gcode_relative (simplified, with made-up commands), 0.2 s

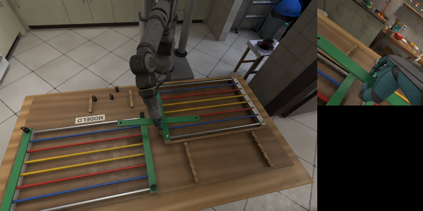R 560 -133 105, 3 20 -98, 100 -7 1, 9, tips 15 21 90, 15 54 91, 4 31 60. Base. Camera 831 -222 612, -55 16 -82, 19 98 6

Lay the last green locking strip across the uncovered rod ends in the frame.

G91 G1 X-9.5 Y38.0 Z-1.9 A0.2 B0.0 C7.4 S5.2
